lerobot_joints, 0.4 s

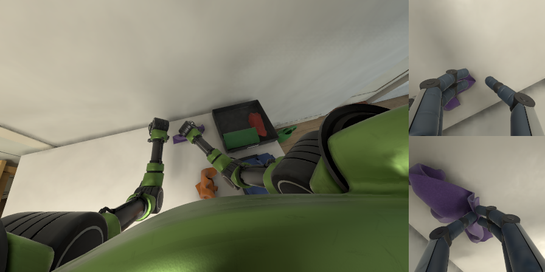R joints -28 8 80 -30 -62 -123, 530 -33 74, 0 5 -100, -94 35 2, 0, tips 0 -9 145, 12 6 146, -12 7 146. L joints -15 7 90 -34 -78 -116, 542 153 125, 0 -4 -100, 69 73 -3, 29, tips 0 23 145, 12 -23 146, -12 -22 146. Torso joints 771. Base. Camera 93 -16 955, 42 -12 -90, -26 -97 0
{"right_j1.pos": -27.6, "right_j2.pos": 8.2, "right_j3.pos": 80.1, "right_j4.pos": -30.1, "right_j5.pos": -62.1, "right_j6.pos": -122.5, "right_grip.pos": 0, "right_thumb_x.pos": 0.0, "right_thumb_y.pos": -9.1, "right_thumb_z.pos": 144.8, "right_index_x.pos": 11.5, "right_index_y.pos": 5.9, "right_index_z.pos": 146.1, "right_middle_x.pos": -11.5, "right_middle_y.pos": 6.7, "right_middle_z.pos": 145.7, "left_j1.pos": -15.1, "left_j2.pos": 6.9, "left_j3.pos": 90.5, "left_j4.pos": -33.5, "left_j5.pos": -77.9, "left_j6.pos": -116.2, "left_grip.pos": 23, "left_thumb_x.pos": 0.0, "left_thumb_y.pos": 23.4, "left_thumb_z.pos": 145.1, "left_index_x.pos": 11.5, "left_index_y.pos": -22.5, "left_index_z.pos": 146.3, "left_middle_x.pos": -11.5, "left_middle_y.pos": -22.4, "left_middle_z.pos": 146.2, "t1.pos": 770.7, "forward.pos": 0.0, "left.pos": 0.0, "turn_left.pos": 0.0}

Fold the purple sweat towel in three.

{"right_j1.pos": -19.6, "right_j2.pos": 10.4, "right_j3.pos": 82.2, "right_j4.pos": -16.3, "right_j5.pos": -56.7, "right_j6.pos": -140.4, "right_grip.pos": 0, "right_thumb_x.pos": 0.0, "right_thumb_y.pos": 13.2, "right_thumb_z.pos": 132.5, "right_index_x.pos": 11.5, "right_index_y.pos": -11.5, "right_index_z.pos": 137.6, "right_middle_x.pos": -11.5, "right_middle_y.pos": -10.5, "right_middle_z.pos": 137.4, "left_j1.pos": -17.3, "left_j2.pos": 10.8, "left_j3.pos": 82.9, "left_j4.pos": -35.9, "left_j5.pos": -85.0, "left_j6.pos": -99.6, "left_grip.pos": 23, "left_thumb_x.pos": 0.0, "left_thumb_y.pos": 23.7, "left_thumb_z.pos": 145.2, "left_index_x.pos": 11.5, "left_index_y.pos": -22.9, "left_index_z.pos": 146.4, "left_middle_x.pos": -11.5, "left_middle_y.pos": -22.7, "left_middle_z.pos": 146.3, "t1.pos": 770.7, "forward.pos": 0.0, "left.pos": 0.1, "turn_left.pos": 0.0}
